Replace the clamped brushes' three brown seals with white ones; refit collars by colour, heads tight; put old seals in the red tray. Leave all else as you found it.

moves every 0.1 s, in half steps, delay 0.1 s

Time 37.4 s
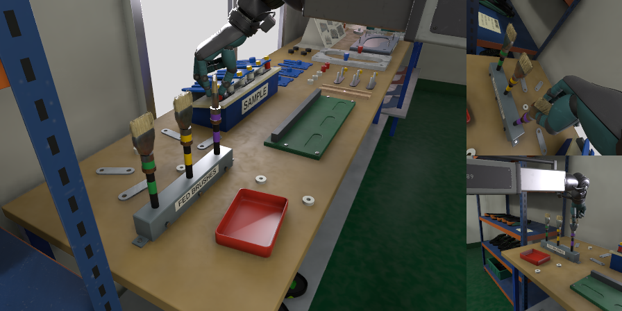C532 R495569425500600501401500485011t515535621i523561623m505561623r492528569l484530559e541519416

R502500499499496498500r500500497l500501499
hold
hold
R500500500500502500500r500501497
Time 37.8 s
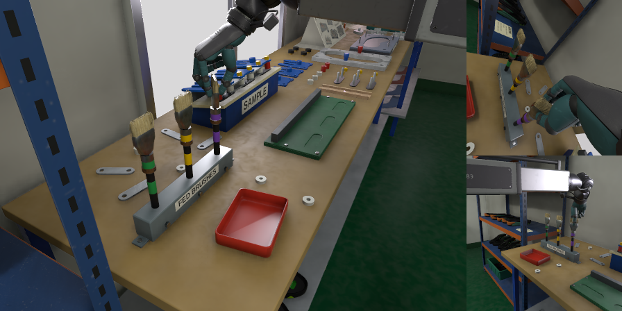C532 R495569425500600500403500477011t515535621i523562623m505561623r492528566l483531557e540519418

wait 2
Rt501511496i499494499m500493498r500500499
Rt501500500i500501500m500499500r500500501
Rt500499500m500501500
hold
R501500502t500500499i500501500m500501500
Rt500499500
Rt500495500i500508500m500505499r500500501
Rt500491501i501514500m500510499r499501506l499501504
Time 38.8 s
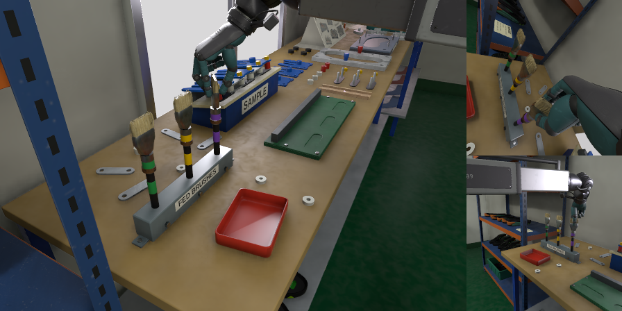C532 R495569425500600500402500478018t515532622i523565623m506564624r492529566l483531557e540519418

Rt500489500i500513499m500511499r499501507l500500505
Rt500488500i500510499m501511500r499502509l500501509
Rt500488500i500509499m501510500l500501509
Rt500488500i500509500m500510500r500501504l499501507
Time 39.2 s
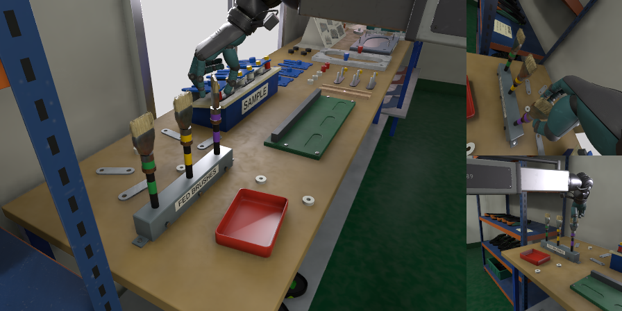C532 R495569425500600500402500478043t515520622i523579623m506576623r491530574l483531564e540519418

Rm500507500r500501502l500501502
Ri500502500l500501502
R500500500i500499500
hold
R488498507
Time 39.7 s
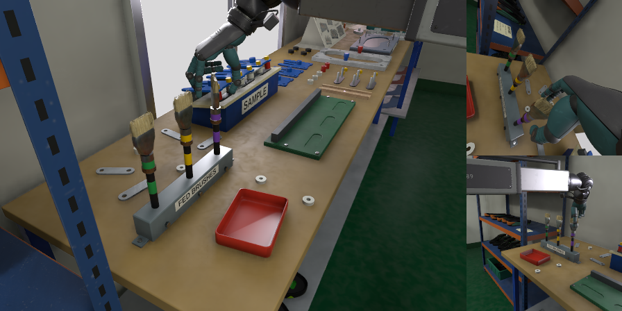C532 R495569425500600500402500478060t515510622i523586623m506585623r491532578l482533569e540519418

R465492519l500500501
R447490524500506500500
R441494521500514500500
R446498509500520500500l500500501
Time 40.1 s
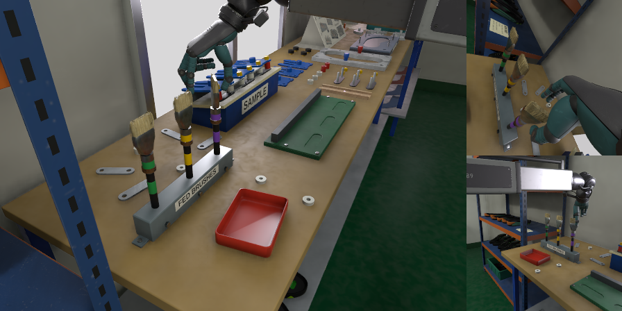C532 R488567429500600500402500481060t515510622i523585623m506585623r491532578l482532570e532518421

R451500493500522500500t500501500
R462500480500524500500
R478500469501524502500
R500500466501524502500
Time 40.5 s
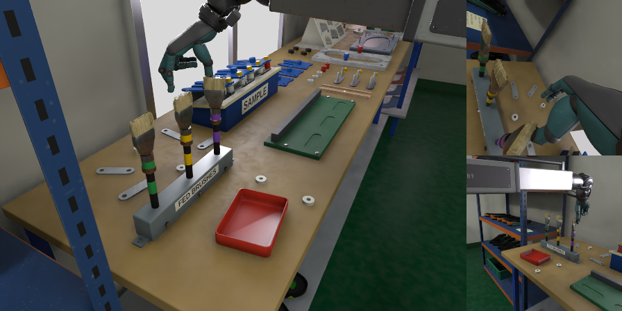C532 R479567428501600500400501495060t514510622i523585623m506585623r491532578l482532570e526517417

R522500470500524500500t502501500
R539500479500524500500
R551500493500524500500t503499500
R554500511500524500500t502498500
